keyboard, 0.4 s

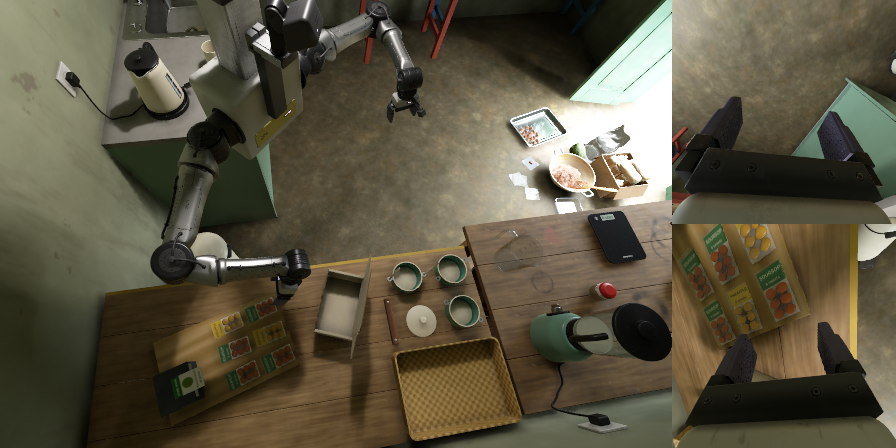R -152 1065 194, -42 86 -28, -18 22 96, 76. L 310 1025 913, 4 100 -4, -94 2 -35, 94. Base. Camera 1192, 4 93 38, 100 -4 0

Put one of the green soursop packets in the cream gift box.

R> a54 f29 s41 i9 q13 j10 x3
